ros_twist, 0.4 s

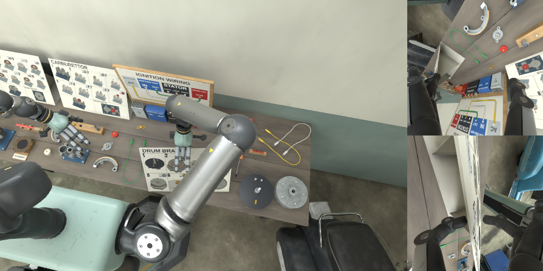R 400 -208 238, -41 -2 -91, -90 -17 41, 26, tips 0 -23 129, 23 102 129, 0 21 130, -23 102 129. L 401 250 290, 7 -46 -89, 74 62 -26, 126, tips 0 76 145, 23 -102 130, 0 -74 147, -23 -101 130. Base. Camera 115 -355 1208, 37 7 -93, 19 -98 0

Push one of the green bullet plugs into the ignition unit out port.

right_twist: {linear: {x: 0.001, y: -0.001, z: -0.001}, angular: {x: 0.00, y: 0.00, z: 0.00}}
right_gripper: {position: 0.026}
right_thumb: {thumb_x: 0.000, thumb_y: 0.000, thumb_z: 0.000}
right_index: {index_x: 0.000, index_y: 0.000, index_z: 0.000}
right_middle: {middle_x: 0.000, middle_y: 0.000, middle_z: 0.000}
right_ring: {ring_x: 0.000, ring_y: 0.000, ring_z: 0.000}
left_twist: {linear: {x: 0.009, y: -0.105, z: -0.045}, angular: {x: 0.21, y: 0.34, z: 0.63}}
left_gripper: {position: 0.126}
left_thumb: {thumb_x: 0.000, thumb_y: 0.000, thumb_z: 0.000}
left_index: {index_x: 0.000, index_y: 0.000, index_z: 0.000}
left_middle: {middle_x: 0.000, middle_y: 0.000, middle_z: 0.000}
left_ring: {ring_x: 0.000, ring_y: 0.000, ring_z: 0.000}
cmd_vel: {linear: {x: 0.000, y: 0.000}, angular: {z: 0.000}}
